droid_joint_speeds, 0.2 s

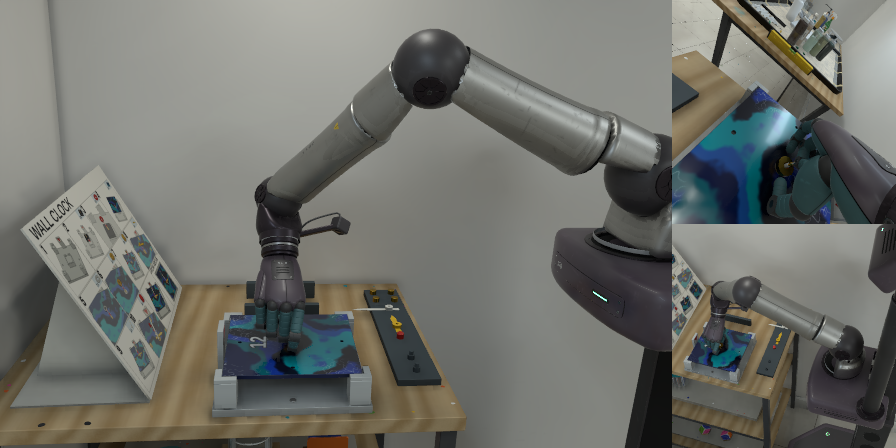R joints 0 68 -36 75 -112 -81 31, 556 -83 895, 1 0 -100, -3 100 0, 22, tips 16 21 106, 17 73 108, 7 43 74, -10 41 66, -21 39 60. Torso joints 775. Base. Camera 599 789 1352, -12 -95 -28, -99 11 4

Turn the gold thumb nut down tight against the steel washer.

[-0.15, 0.31, -0.04, -0.78, -0.99, -0.67, -1.18, 0.77, 0.000, 0.000, 0.000, 0.000, 0.000, 0.000, 0.000, 0.000, 0.000, 0.000, 0.000, 0.000, 0.000, 0.000, 0.000, 0.000, 0.000, 0.000, 0.00]
